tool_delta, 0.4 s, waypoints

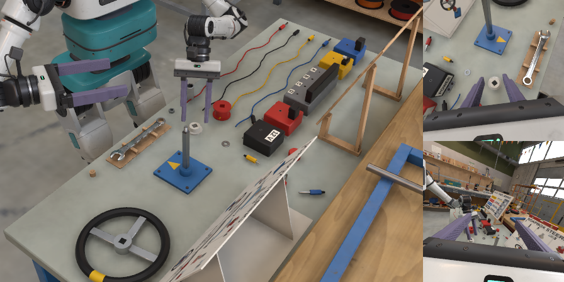R -201 678 935, 91 7 41, 42 -12 -90, 128. L -16 944 1113, -3 88 -47, -100 0 6, 54. Base. Camera 997, 2 68 73, 100 -3 0

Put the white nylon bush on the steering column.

L485500522495500509494
